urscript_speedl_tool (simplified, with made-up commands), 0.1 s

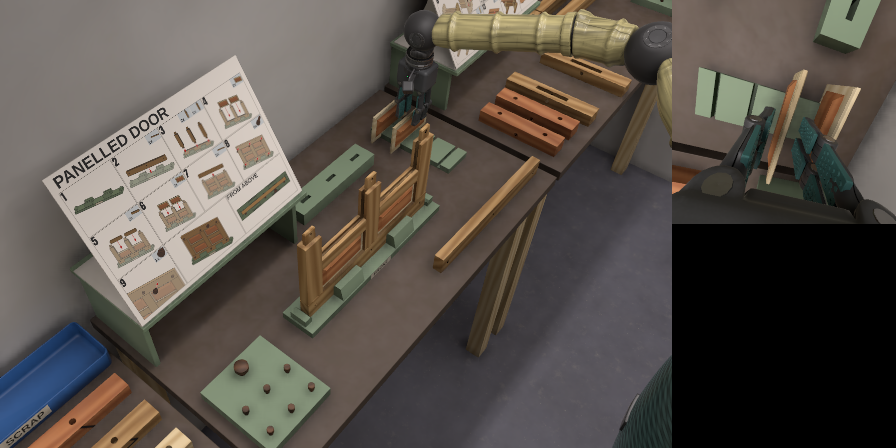R 188 1094 1332, -3 100 2, -77 -3 63, 34. Camera 1187, 0 75 66, 100 0 0

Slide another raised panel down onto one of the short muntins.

speedl(in_tool([0.000, -0.001, 0.004, 0.00, 0.00, 0.00]), a=5)
rq_move(254)
